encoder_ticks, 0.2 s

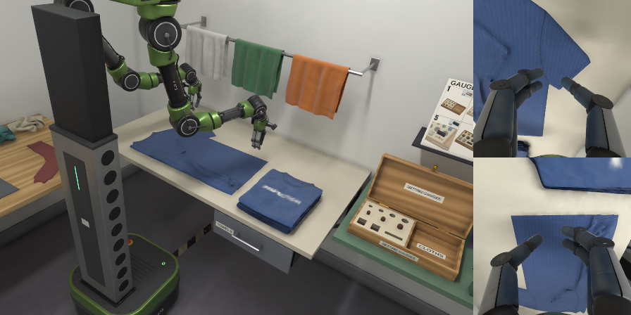R joints 29 8 91 19 -66 143, 529 -439 972, -3 -6 -100, -100 -9 3, 28, tips 0 -23 146, 12 22 147, -12 22 147. L joints -17 25 67 -14 -54 -158, 669 67 971, 0 0 -100, 100 2 0, 28, tips 0 23 146, 12 -22 146, -12 -22 147. Torso joints 801. Base. Camera -868 -1091 1854, 74 41 -53, 53 -85 8
2374,2143,3087,2268,1293,3670,28,0,-23,146,12,22,147,-12,22,147,1858,2337,2808,1888,1431,251,28,0,23,146,12,-22,146,-12,-22,147,801,0,0,2048

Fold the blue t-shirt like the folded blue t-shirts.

2375,2145,3083,2282,1306,3723,28,0,-23,146,12,22,147,-12,22,146,1859,2341,2805,1891,1429,245,27,0,23,145,12,-22,146,-12,-23,147,801,0,0,2048
